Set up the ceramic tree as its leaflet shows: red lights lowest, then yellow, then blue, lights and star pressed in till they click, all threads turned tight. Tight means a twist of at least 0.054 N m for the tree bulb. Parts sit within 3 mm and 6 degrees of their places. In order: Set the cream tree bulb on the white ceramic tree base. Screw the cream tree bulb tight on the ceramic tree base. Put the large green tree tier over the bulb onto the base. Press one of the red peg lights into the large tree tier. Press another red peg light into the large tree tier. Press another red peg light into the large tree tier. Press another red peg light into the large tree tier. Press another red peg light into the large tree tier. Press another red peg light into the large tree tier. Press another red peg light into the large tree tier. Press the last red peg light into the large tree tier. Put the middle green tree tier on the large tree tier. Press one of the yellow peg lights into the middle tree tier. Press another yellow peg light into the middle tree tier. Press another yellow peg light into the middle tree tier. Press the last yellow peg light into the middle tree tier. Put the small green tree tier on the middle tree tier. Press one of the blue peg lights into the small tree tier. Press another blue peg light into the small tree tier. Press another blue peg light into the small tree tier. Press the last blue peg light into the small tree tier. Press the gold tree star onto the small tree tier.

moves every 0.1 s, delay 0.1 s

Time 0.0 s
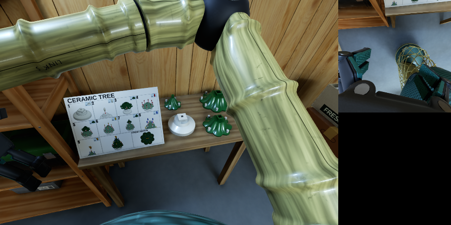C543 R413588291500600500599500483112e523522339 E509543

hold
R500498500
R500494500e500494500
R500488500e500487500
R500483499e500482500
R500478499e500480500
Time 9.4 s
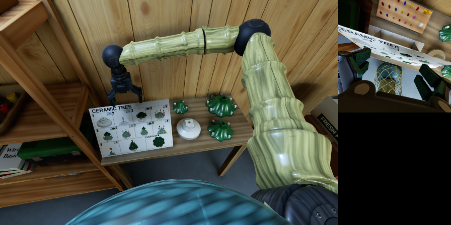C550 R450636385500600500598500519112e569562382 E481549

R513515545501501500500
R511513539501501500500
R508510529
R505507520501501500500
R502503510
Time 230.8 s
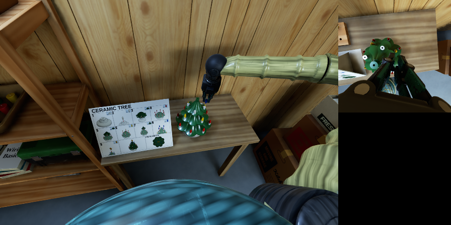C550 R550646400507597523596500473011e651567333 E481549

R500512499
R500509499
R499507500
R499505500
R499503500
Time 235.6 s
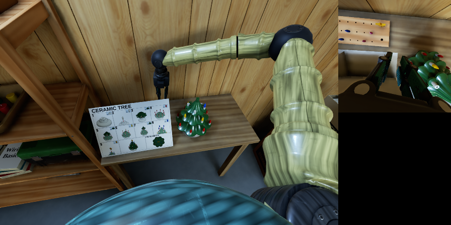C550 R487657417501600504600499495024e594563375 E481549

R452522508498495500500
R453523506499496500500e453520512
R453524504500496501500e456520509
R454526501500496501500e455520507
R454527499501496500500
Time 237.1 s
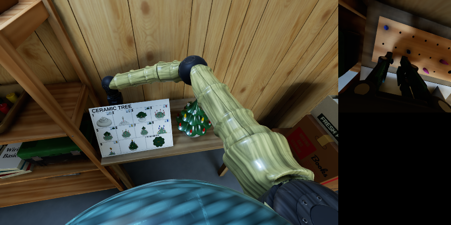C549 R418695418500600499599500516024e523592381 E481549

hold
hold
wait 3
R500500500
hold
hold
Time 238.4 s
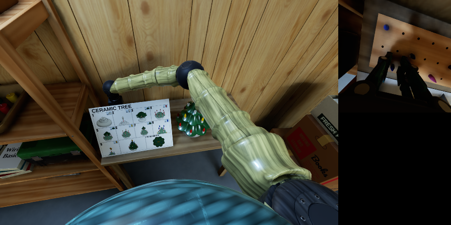C550 R418703418500600500599500516024e521596380 E481549

hold
hold
R499500499500500500476
hold
hold
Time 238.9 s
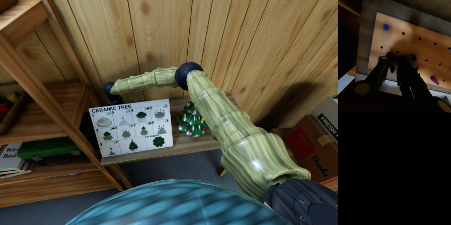C550 R417704418500600500599500515017e520598379 E481549

hold
hold
hold
R500488500
R502476500
R508466501
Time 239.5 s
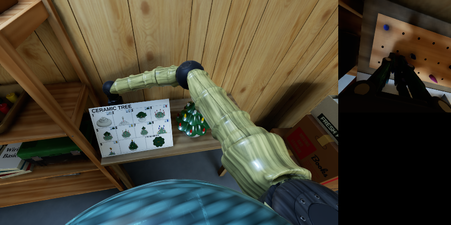C550 R417701418500600501599500515010e521596380 E481549

R517463501
R529465502499499500500
R540471503
R546474504499499499500
R548477504499499499500
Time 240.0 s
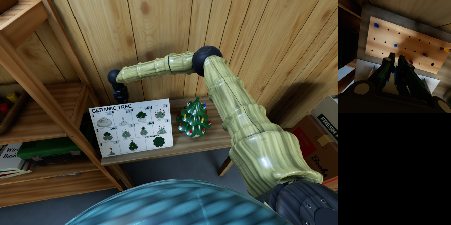C550 R432683419499600501599500516010e536583383 E481549

R549479503e550486501
R549480503499499500500
R549480503
R549480503500499499500
R549480502500499499500
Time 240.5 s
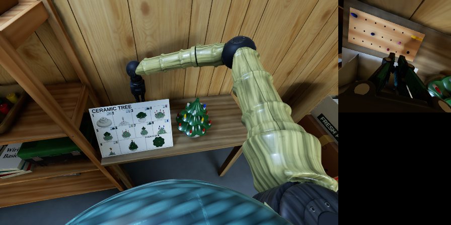C550 R458672420499600501598501518010e563575383 E481549

R549481501499499499500
R550481501499499499500
R550481500
R549481499500499500500e545492485
R549481499500498500500e545494483
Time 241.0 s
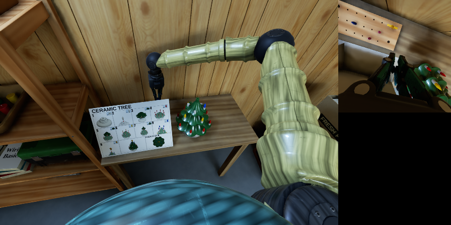C550 R485661421500600501598500519010e588567377 E481549

R549481499e545495481
R550481499499499499500
R550482499499499499500
R549483499499499499500
R550483498500499499500
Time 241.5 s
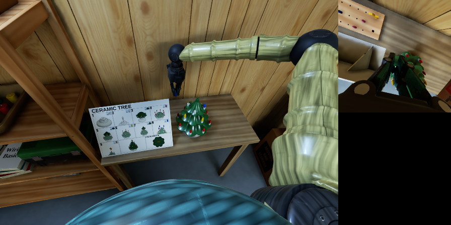C550 R512651420499600501598500522010e612563366 E481549

R550485496500499499500
R547489496
R541493495499499499500e532506476
R531496495
R520498496500499500500
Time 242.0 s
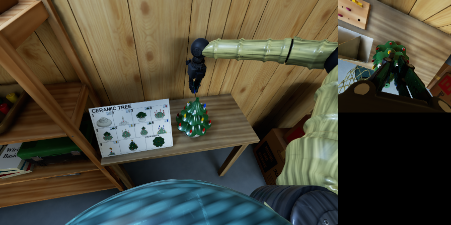C550 R536645418500600500597500523010e633563352 E481549

R509499498
hold
hold
hold
hold
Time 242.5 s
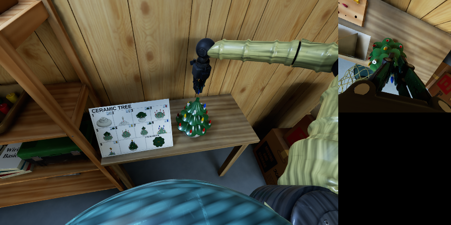C550 R540645417500600501597500524010e637564349 E481549

hold
hold
R499499499
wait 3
R500504497
R501508495
R501512495
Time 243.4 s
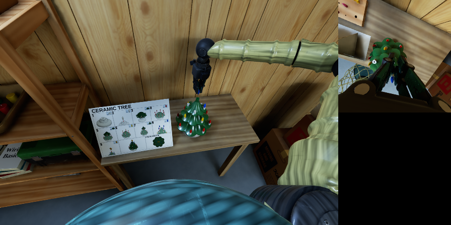C550 R540645416500600500597500524010e637564349 E481549

R500513497
R499513498
R499512499
R500510499
R500507500
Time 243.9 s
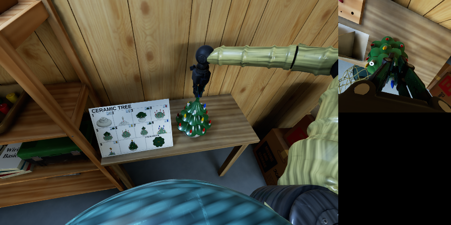C550 R541652415500600500597500524010e637566349 E481549

R499505500
R499503499
hold
hold
R499502499
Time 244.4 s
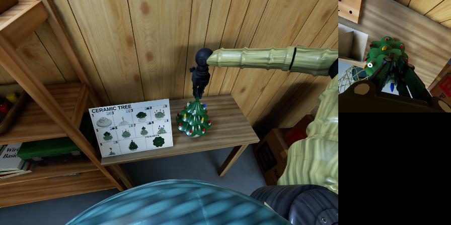C550 R541654415500600501597500524010e637567349 E481549

R499502498
R499502497
R499503497
R499504497
R499506497499500500500
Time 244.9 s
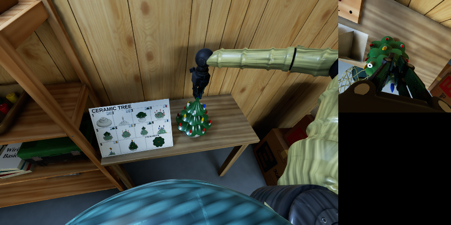C550 R541655415500600501597500524010e637567349 E481549

R499508498
R499509498
R500506498
hold
hold
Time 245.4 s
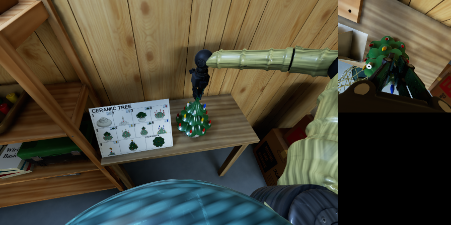C549 R540656414500600500597500524010e637567350 E481549

R500503499
R500500500
R500500501
R500500501500500499510
R500500501500500499507
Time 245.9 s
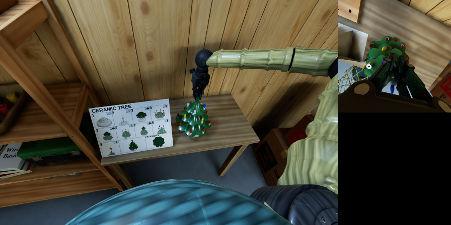C550 R541656415500600500597500524010e637567349 E481549

hold
R500499500
hold
hold
hold
R499488500
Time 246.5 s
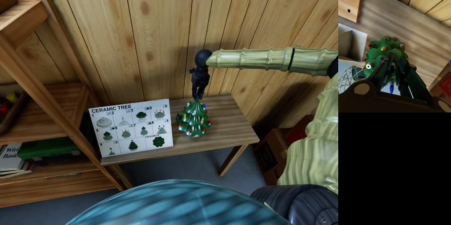C550 R541656415501600500597500524018e636567350 E481549

R497477500500500500506
R486475501501500501500
R473480503
R460493506502501500500e474496521
R451506508503501500500
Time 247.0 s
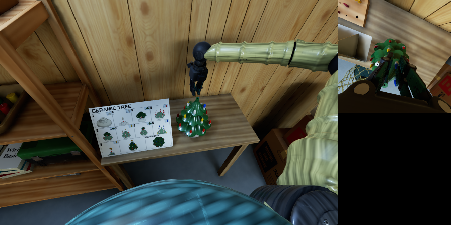C549 R535647416499600501597500524018e633563352 E481549

R449514508
R450516508503501501500
R451519507503501501500
R450519507503501501500e458507524
R450519507503501501500e458509522
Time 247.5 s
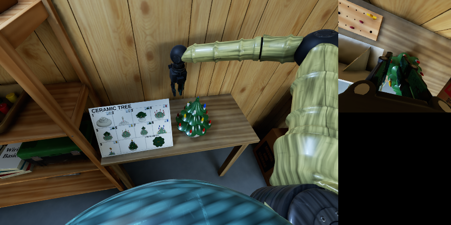C550 R509653420499600505598499522024e612563366 E481549

R451519507503501501500e458510520
R451520507503501501500
R450519507503501501500
R451519508503501501500
R451519508504501501500
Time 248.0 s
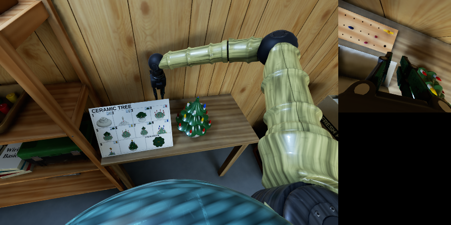C550 R482664425499600509598499520024e588568378 E481549

R451520507
R451519508503500501500e453516509
R451520508504501501500
R451519508504501501500
R450519507503501501500
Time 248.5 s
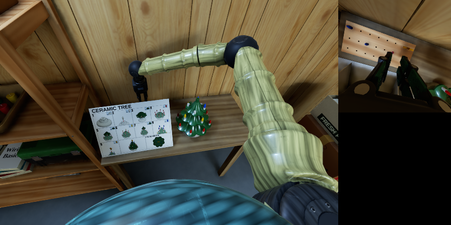C550 R455674430498599514598499519024e562575383 E481549

R451519508503501501500
R451519507504501501500
R451519508504501501500
R451519508503500501500
R451519508503500501500
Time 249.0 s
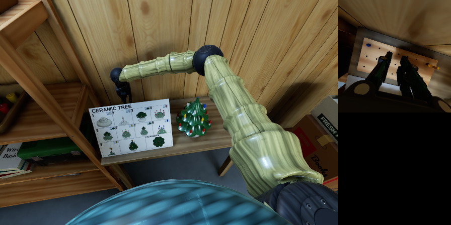C550 R428685434498598519599499516024e534584383 E481549

R456517507504501501500
R462514506
R472510505503500501500
R482507503
R492504502
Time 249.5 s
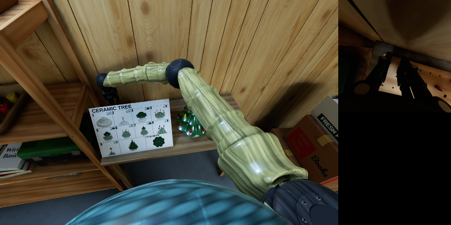C550 R406693438497597523599499516024e509594377 E481549

hold
hold
hold
hold
hold
hold
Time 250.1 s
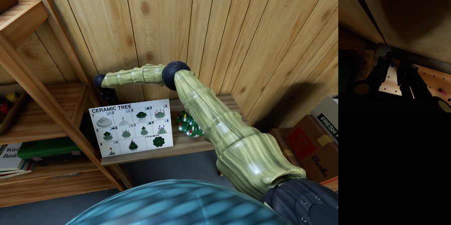C550 R404694438497597524599499516024e507595376 E481549

R500500501
hold
hold
hold
R501509498500501501500
R501518498
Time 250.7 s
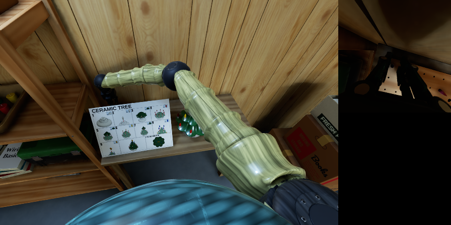C549 R404695438496597524599500516024e507595376 E481549

R501520499
R500516500
R500509499
R500502499
hold
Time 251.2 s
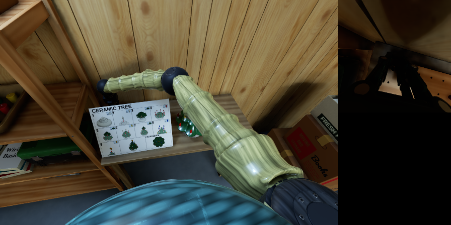C550 R404703438496597524599500515024e506600375 E481549

R500500500500500500476
hold
hold
hold
hold
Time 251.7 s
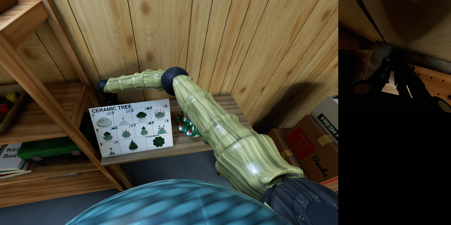C550 R404703438496597524599500515011e506600375 E481549

hold
R500488500e503496503
R501476500e509488505
R509465499500501500500
R518462496499502500500
R530464494498504500500
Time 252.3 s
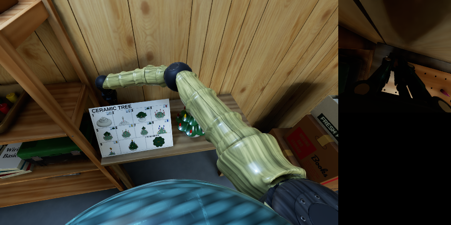C550 R406694437496597524599500514011e510595377 E481549

R541470491497505499500
R547475491497505499500
R549478490497505499500
R549479490498505499500
R549479490498505499500
